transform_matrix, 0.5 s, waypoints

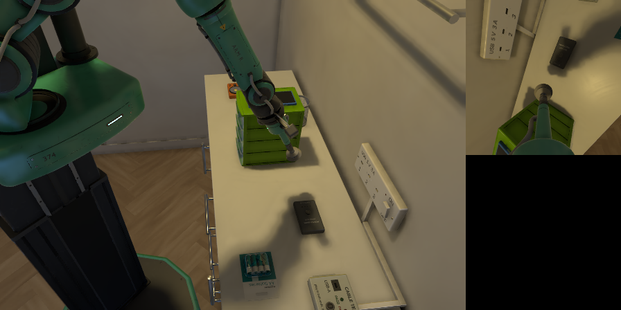R 355 491 965, 23 38 -89, -26 -86 -44, 40. Camera 659 -143 1610, -46 56 -69, 77 63 -1
matrix: 0.936 -0.265 0.232 0.355 -0.338 -0.859 0.383 0.491 0.098 -0.437 -0.894 0.965; gripper: 0.040

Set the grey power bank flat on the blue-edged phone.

matrix: 0.729 -0.657 0.189 0.456 -0.677 -0.734 0.059 0.424 0.100 -0.171 -0.980 0.854
